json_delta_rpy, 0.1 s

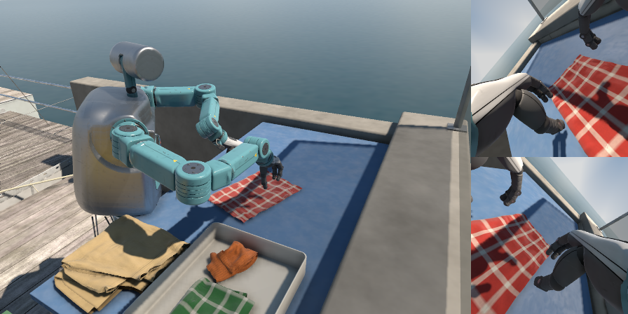R 563 -222 103, 5 3 -100, 76 65 6, 53, tips 15 13 124, 21 81 125, 4 81 125. L 472 -65 103, 6 2 -100, -93 -36 -6, 54, tips 15 -13 124, 21 -81 125, 4 -81 125. Base. Camera 234 -1238 752, 17 87 -46, 98 -21 -3

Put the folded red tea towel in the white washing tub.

{"right": {"position": {"x": 2.4, "y": 1.6, "z": -10.2}, "rotation": {"roll": -0.3, "pitch": 0.5, "yaw": -0.3}, "grip": 0.56}, "left": {"position": {"x": 2.3, "y": 0.1, "z": -10.4}, "rotation": {"roll": -0.2, "pitch": 0.4, "yaw": 0.1}}}
